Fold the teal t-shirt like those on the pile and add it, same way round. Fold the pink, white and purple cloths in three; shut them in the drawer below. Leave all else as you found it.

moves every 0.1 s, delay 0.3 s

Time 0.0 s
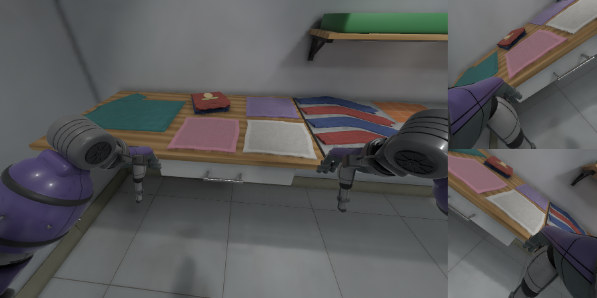C536 R566585324500600500508500600096t515488623i521606624m504606625r487607622e614562248 L451592336500600500492500400096t515512623i521394624m504394625r487393622e409586264 E504536

hold
R500498500 L500498500
R500492500e497499500 L500492500e501494500
R500485500e494495500 L500485500e502487499
R500479500e494490499 L500479500501500500500e503481498
R500475500e494487500 L500475500e502478500
R500473500501500500500e494485501 L500474500e502477501
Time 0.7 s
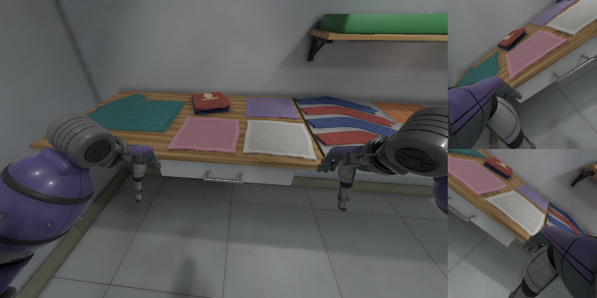C536 R566584324500600500508500600096t515488623i521606624m504606625r487607622e614563249 L451591336500600500493500400096t515512623i521394624m504394625r487393622e410586265 E504536

R500475500e495484501 L500474500e502477501
R500479500e496484500 L500479500e502480499
R500481500e496483500 L500480500e502480499
R500480500e496483500 L500480500e502480499
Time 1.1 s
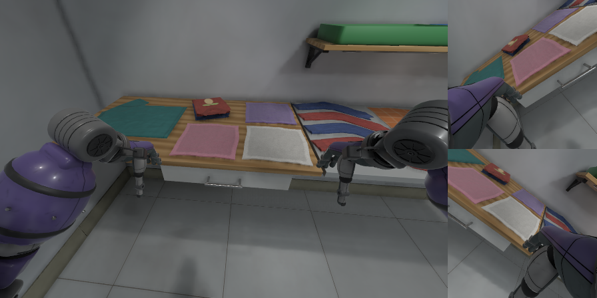C536 R566582326500600501507499600096t515488623i521606624m504606625r487607622e611567251 L452589339500600501493501400096t515512623i521394624m504394625r487393622e411586267 E504536

R500479500e496483501 L500479500e502479499
R500479500e496483500 L500480500e501479499
R500478500e496481500 L500478501e501478500
R500478500e496482501 L500478500e502479500
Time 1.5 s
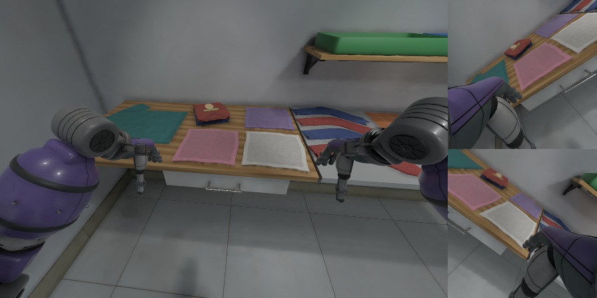C536 R567582328500600501507499600096t515488623i521606624m504606625r487607622e610569253 L452589340500600501492501400096t515512623i521394624m504394625r487393622e412586269 E504536

R500480500e496483500 L500479500e502480499
R500480500e495483500 L500480500e502480498
R500481500e495483499 L500482500e502479497
R500486500499500500500e495485497 L500487500e502481494
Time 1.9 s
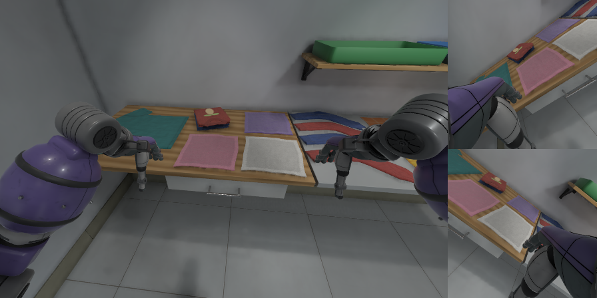C536 R567581330500600501507499600096t515488623i521606624m504606625r487607622e609570255 L452589342500600501492501400096t515512623i521394624m504394625r487393622e412586270 E504536

Re495493497 L500494500499500500500e502489496
R500500500
hold
L500498500
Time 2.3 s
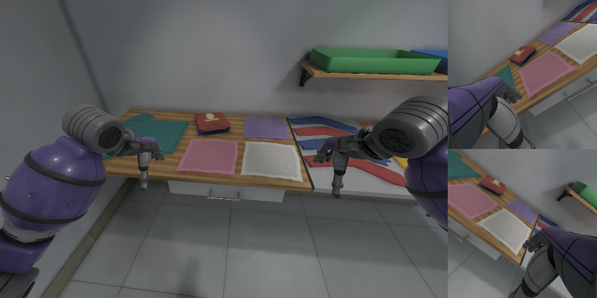C536 R567584332500600500507500600096t515488623i521606624m504606625r487607622e607572257 L452591345500600501492501400096t515512623i521394624m504394625r487393622e413587271 E504536

hold
R500499500
E499508
E496532
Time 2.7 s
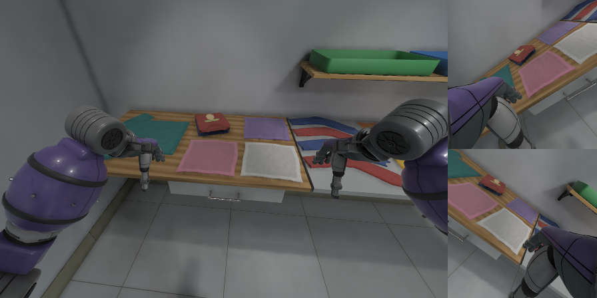C536 R567585332500600500508500600096t515488623i521606624m504606625r487607622e606572256 L452592345500600500492500400096t515512623i521394624m504394625r487393622e414586271 E504536

E492564
E488591
E487601
E489588
E493558
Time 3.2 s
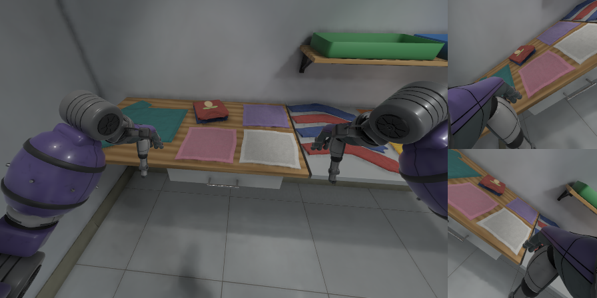C542 R565582334500600500506500600096t515488623i521606624m504606625r487607622e606570258 L451589345500600500494500400096t515512623i521394624m504394625r487393622e413584271 E503542

hold
hold
hold
hold
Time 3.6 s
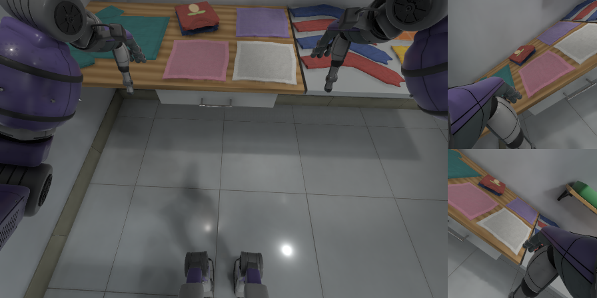C563 R560575341500600500501500600096t515488623i521606624m504606625r487607622e604563268 L445582347500600500499500400096t515512623i521394624m504394625r487393622e411576271 E500564

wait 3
B502502500
B505505500
B508508500
B511511499
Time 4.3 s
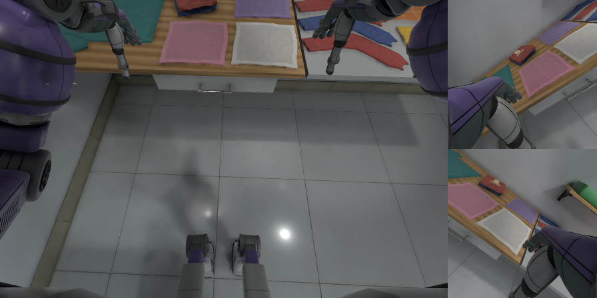C565 R560574342500600500501500600096t515488623i521606624m504606625r487607622e604562269 L445581347500600500499500400096t515512623i521394624m504394625r487393622e411576271 E500566

B515514499
B518518499
B521521499
B524524499
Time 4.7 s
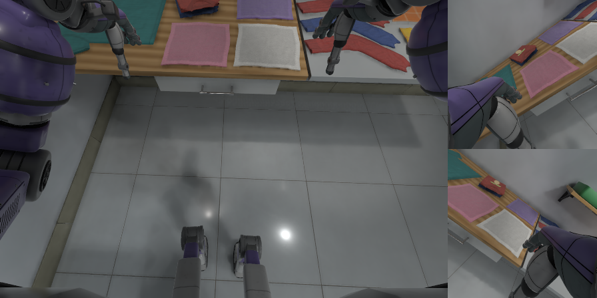C565 R560574342500600500501500600096t515488623i521606624m504606625r487607622e604562269 L445581347500600500499500400096t515512623i521394624m504394625r487393622e411576271 E500566

B526526498
B529529498
B532531498
B534534499
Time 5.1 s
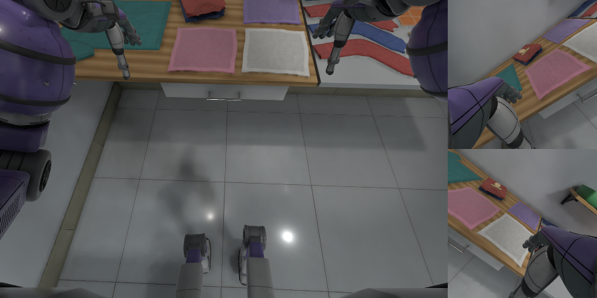C565 R560574342500600500501500600096t515488623i521606624m504606625r487607622e604562269 L445581347500600500499500400096t515512623i521394624m504394625r487393622e411576271 E500566

B536536498
B537537498
B539538498
B539539498
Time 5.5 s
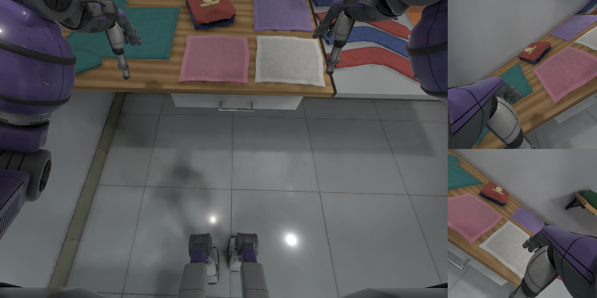C565 R560574342500600500501500600096t515488623i521606624m504606625r487607622e604562269 L444581347500600500499500400096t515512623i521394624m504394625r487393622e411576271 E500566

B540539498
B541541498
B542542498
B542541497
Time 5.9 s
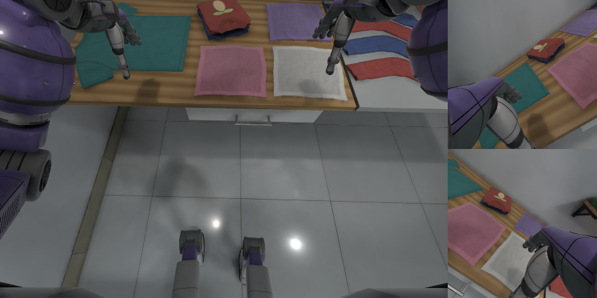C565 R560574342500600500501500600096t515488623i521606624m504606625r487607622e604562269 L445581347500600500499500400096t515512623i521394624m504394625r487393622e411576271 E500566

B541540497
B540540498
B538538498
B538538498
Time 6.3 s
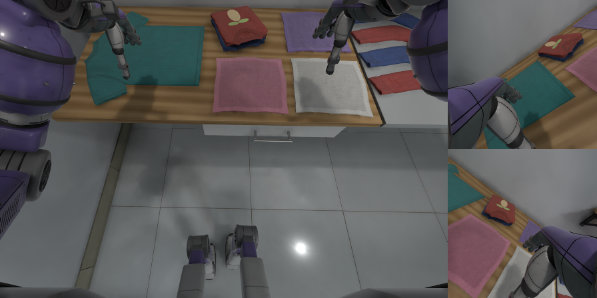C566 R560574342500600500501500600096t515488623i521606624m504606625r487607622e605562269 L445581347500600500499500400096t515512623i521394624m504394625r487393622e412576271 E500566

B537537498
B535534498
B533532498
B530530498
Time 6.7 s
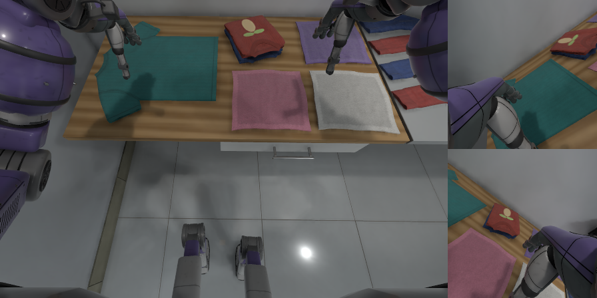C565 R560574342500600500501500600096t515488623i521606624m504606625r487607622e604562269 L445581347500600500499500400096t515512623i521394624m504394625r487393622e411576271 E500566

B528528499
B526526499
B523523499
B520520499
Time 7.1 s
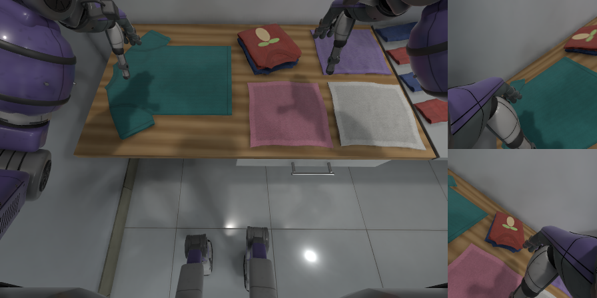C565 R560574342500600500501500600096t515488623i521606624m504606625r487607622e604562269 L445581347500600500499500400096t515512623i521394624m504394625r487393622e411576271 E500566

B517516499
B513513499
B510510499
B507507500
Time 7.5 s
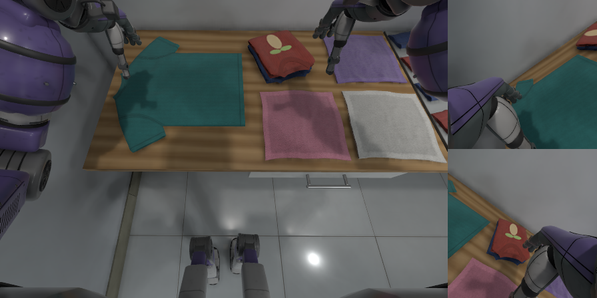C566 R560574342500600500501500600096t515488623i521606624m504606625r487607622e604562269 L445581347500600500499500400096t515512623i521394624m504394625r487393622e411576271 E500566

hold
hold
hold
R491504496r500498500 L501503492r500503500
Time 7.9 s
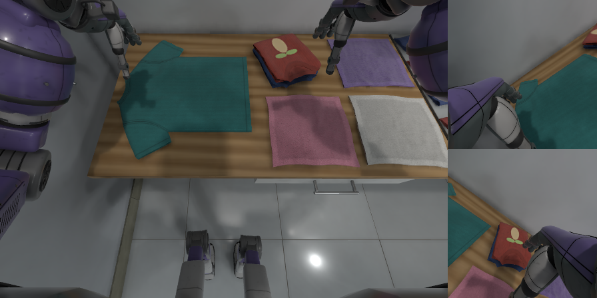C565 R560574342500600500501500600096t515488623i521606624m504606625r487607622e604562269 L445581347500600500499500400096t515512623i521394624m504394625r487393622e411576271 E500566

R481509493t500507502i500496501m500498500r500495500 L501507484t500494502i500504501m500502500r500505500
R474513491t500502501i500498501r500498500 L502510478t500498501i500502501r500502500
R472514490t500504501i500495501m500495500r500495500 L503511476t500496501i500505501m500505500r500505500
R470515489t500503500i500496500m500495500 L503513475t500496500i500504500m500505500
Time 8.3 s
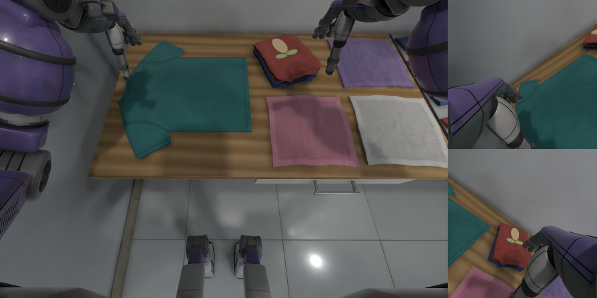C565 R559575342500600500501500600096t515488623i521606624m504606625r487606622e603562269 L445582346500600500499500400096t515512623i521394624m504394625r488394622e411576270 E500566

R468517488t500505500i500494500m500495500r500495500 L503514473t500495500i500506500m500505500r500505500
R468518488t500504500m500495500r500496500 L503515473t500496500m500505500r500503500
R468519488i500495500m500495500r500495500 L503516472i500505500m500505500r500505500
R469520489m500495500 L502516473m500505500
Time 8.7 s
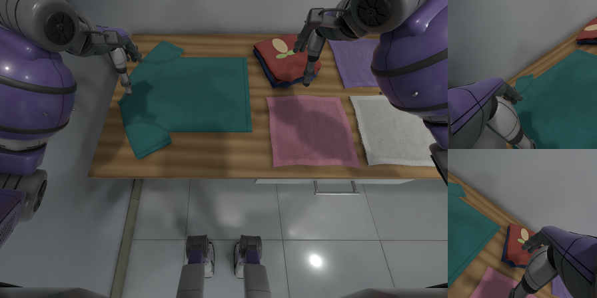C565 R547580338500600500501500600093t515492624i521599626m504601625r488600622e598567271 L446586336500600500499500400093t515508624i521401626m504399625r488400622e408580262 E500566

R470520489t500495499i500495500m500495500r500495500 L502516475t500502499i500505500m500505500r500505500
R471522490t500499500i500498500m500499500 L503518477t500501500i500502500m500501500
R474522491t500510501i500493500m500497500r500495500 L502518479t500490501i500507500m500504500r500505500
R478522492t500501500i500498500r500498500 L502518483t500498500i500502500m500502500r500502500
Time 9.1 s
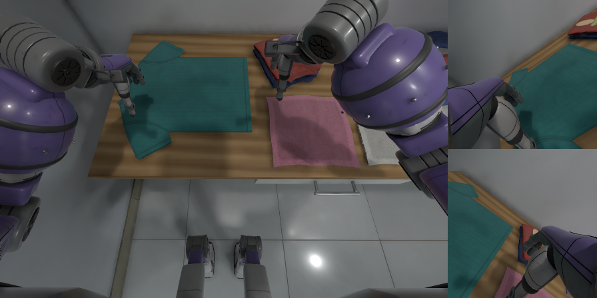C565 R534588333500600500501500600082t515498625i521594625m504595625r488595622e591574272 L447593325500600500499500400082t515502625i521406625m504405625r488406622e406584251 E500566

R482522493t500503499i500495500m500495500r500495500 L501518486t500495499i500505500m500505500r500505500
R485521494t500505499m500495500e493508496 L501519488t500494499m500505500
R487520495t500508499i500495500m500495500r500495500e494507496 L500518490t500491499i500505500m500505500r500505500
R488520495t500509499m500495500e494507495 L500517492t500497500m500505500
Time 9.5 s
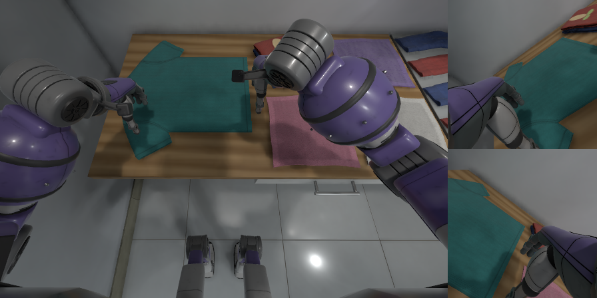C565 R523597329500600500501500600074t515501626i521588625m504592625r488590622e584579272 L448600316500600500499500400073t515498626i521412625m504409625r488410622e404585240 E500566

R489520496t500503500i500496500m500498500r500495500 L500517493t500496500i500505500m500505500r500505500
R491519497t501513499i500490499m500494499 L500517494t500495500m500505500
R492518497t500504500i500496500m500496500r500496500 L501515495t500496500i500505500m500505500r500505500
R494516498t500504500i500498500m500495500r500497500 L501513497t500496500m500504500
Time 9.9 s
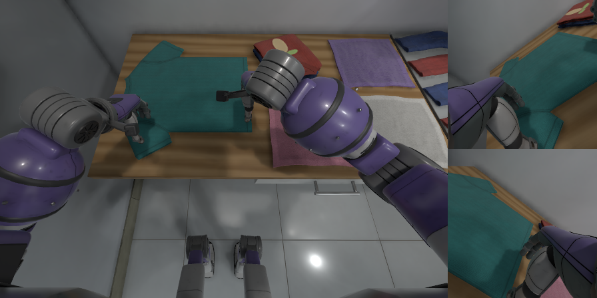C565 R517606327500600500501500600062t515507624i521583625m504585625r488584622e581583270 L448607312500600500499500400061t515492624i521417625m504415625r488416622e403586232 E500566

R496515498t500502500i500499500m500500501r500495500 L500513497t500496500i500505500m500505500r500505500
R498512499t500513498i500492499m500497499 L500511498t500496500m500504500
R499511499t500503500i500498500m500496500 L500510499t500496500
Rt500507500i500496500 Lt500496500i500503500
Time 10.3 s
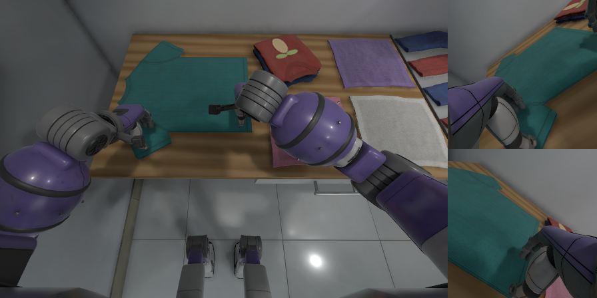C565 R514613326500600500501500600049t515514624i521577625m504580625r488580622e578586267 L448614310500600500499500400051t515488624i521422625m504421625r488421622e404587227 E500566

R500503500t501515497i500491499m500493499 L500502500t500488498i500507499m500504499
Rt500499500i500501500m499500500 Lt500498500i500501500m500501500
Rt499492501i500505501m500500501 Lt500502500i500497500m500499500
Rt499489502 Li500495501
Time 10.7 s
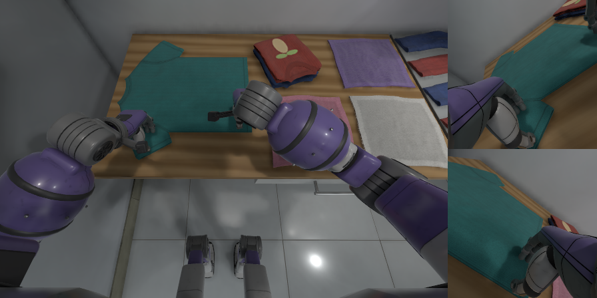C565 R513618325500600500501500600038t515521624i521573625m504576625r488576622e578587266 L448618309500600500499500400042t515483624i521426625m504425625r488424622e404587225 E500566

R500501500t500494501i500503500m500501500 L500502500i500497500
R500503499501500500500i500502500r500501500 L500504500501500500500t500502500i500498500m500498500r500499500
R500505499t500498500 L500505501
R500506499501500500500t500498500i500502500m500502500r500502500 L500506501502500500500t500502500i500498500r500498500
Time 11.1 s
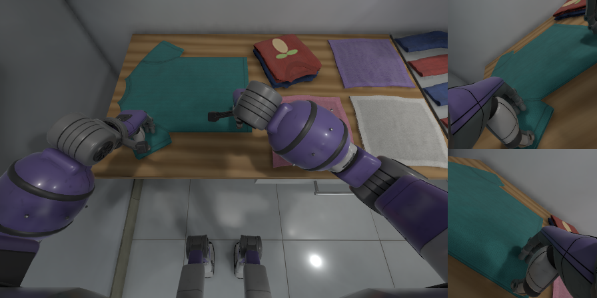C565 R513618326500600500501500600039t515520624i521574626m504575626r488576622e578587266 L448618309500600500499500400040t515481624i521426625m504425625r488424622e404587225 E500566

R500507500502500500500m500501500 L500506501i500499500
R500507499m500502500 L500507500t500502500i500499500m500499500
R500507499501500500500t500499500i500501500m500501500 L500506501502500500500
R500506499501500500500t500499500i500501500m500501500r500501500 L500507501i500499500m500498500r500499500
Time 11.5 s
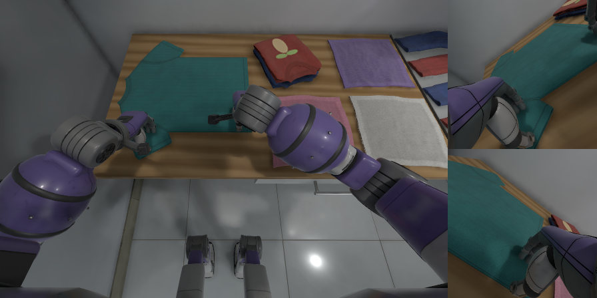C565 R513620325500600501501499600044t515517624i521576625m504576625r488577622e578587265 L448620310500600501499501400044t515482624i521424625m504423625r488423622e405587224 E500566

R500505499502500500500t500499500i500501500 L500506500i500499500m500499500
R500504499t500499500 L500504500501500500500
R500503500 L500502500
hold
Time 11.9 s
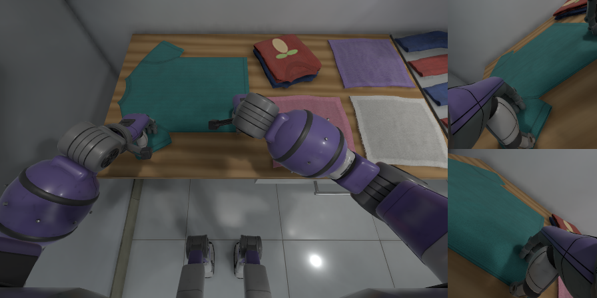C565 R513622325500600503501497600046t515516624i521577625m504578625r488578622e579588263 L448622310500600504499504400047t515484624i521423625m504422625r488422622e406588222 E500566

hold
Rt500503500i500499500m500499500r500495500 L500502501t500497500i500502500m500501500r500504500
R500501501t501509499i500495500m500498500r500494500 L500502502t501488499i500506499m500503499r500506500
R500502502t501519497i500490499m500495499 L500502503t501478496i500512498m500506499
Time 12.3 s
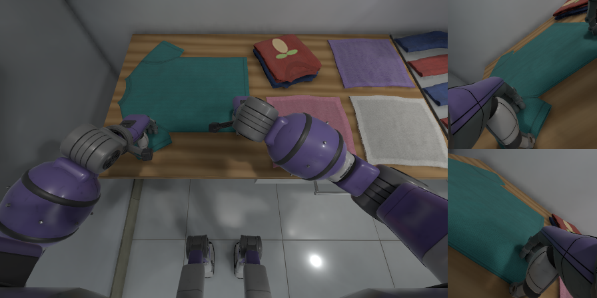C565 R513623325500600504501496600047t515516624i521578625m504578625r488578622e579589262 L448623310500600504499504400047t515484624i521422625m504422625r488422622e406588222 E500566

R500502503t501521496i500489498m500494499r500497500 L500502503t503469492i500517497m500510498r500504500
R500501503t502525493i500485497m500490498r500496500 L500502503t502476492i500515497m500510498r500504500
R500500502t502518494i500487497m500491498r500494500 L500500502t501488496m500508499r500506500
R500500502t501508498i500492499m500493499r500493500 L500500502t499502502i500503500r500507500
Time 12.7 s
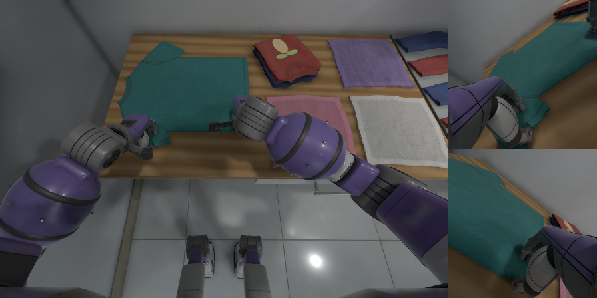C565 R513624325500600504501496600030t516528623i521571625m504574625r488573622e579589262 L448623311500600504499504400025t516469622i521431624m504426624r488427622e406588222 E500566

R500500503t499499501i500498500m500496500 L500500502t499504503i500502500m500502501r500506500
Rt499495502i500500501m500500501r500498500 L500500502t499507504i500499501m500500501r500502500
R500501502t498489504i500503501m500501502r500501500 L500500502t499511504i500496502m500499502r500499500
R500501502t498485505i500506502m500502502r500502500 L500500502t499514504i500493503m500498502r500497500
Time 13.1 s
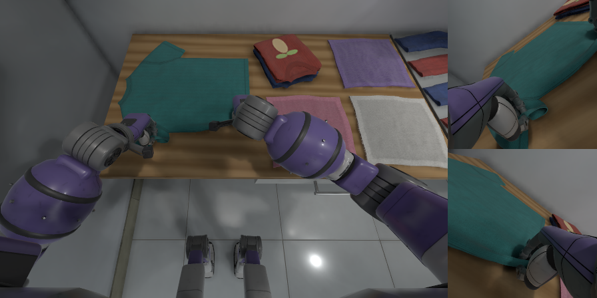C565 R513624326500600504501496600003t517544619i521560623m504564623r488566622e579589263 L448624312500600504499504400003t517456619i521440623m504436623r488435622e406588223 E500566

R500501503t499490504i500504502m500500502r499500500 L500501503t499509502i500497501m500500501r500499500
R500501503t500499501i500502501m500501501r500495500 Lt499507502r500501500
Rt501507498i500496499m500499499r500494500 L500502502t499502501i500502500m500503500r500503500
R500502502t501515496i500492498m500496499r500495500 L500502502t500497500i500502500m500501500r500506500
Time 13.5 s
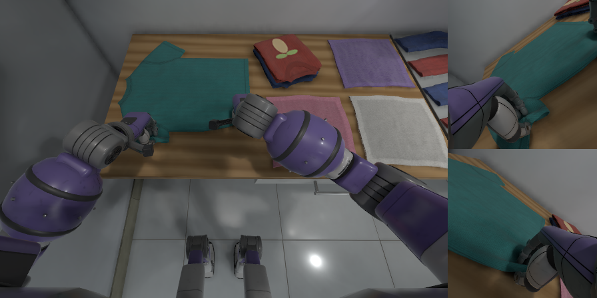C565 R513624327500600505501495600016t515533623i521563625m504565625r488566622e578588263 L448623313500600505499505400017t516467623i521436625m504434625r488434622e406589223 E500566

R500502502t502519494i499490497m500495498e501498503 L500502502t501487496i500508498m500503498
R500501502t502521491i499488496m500493498 L500502502t502476491i499513495m500506497r500504500
R500501502t502519491i499488496m501494498r500498500 L500502502t503475489i499515494m500508497
R500500502i500487495 L500500503t502482492r500502500
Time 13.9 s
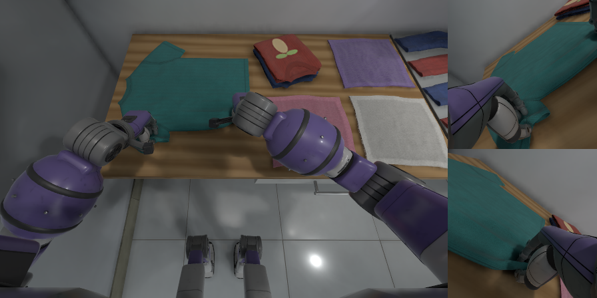C565 R513624328500600505501495600004t516541621i521559624m504562624r487560622e578588264 L448623313500600504499504400015t515467624i521438625m504437625r488439622e407589225 E500566

R500501503t502519490m500495498r500498500
R500501503t502520490i500486495r500498500 L500500502t503482491i500513495m500503499r500502500
R500501502i499486495m500494498 L500500502i500514495m500504499r500502500
R500501502 L500500503t503482491i499515495
